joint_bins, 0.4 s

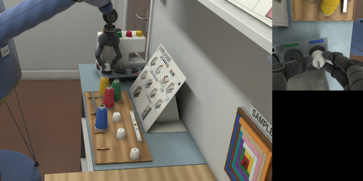R joints 125 8 -110 108 -66 29 0, 638 125 117, -1 0 -100, -99 -15 1, 22, tips 0 -24 176, 15 20 177, -15 22 178. Torso joints 468. Base. Camera 786 -1751 905, 1 90 -45, 100 3 8

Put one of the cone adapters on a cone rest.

126 128 127 128 129 126 128 13 128 126 128 128 129 128 128 130 128 128 128 128 128
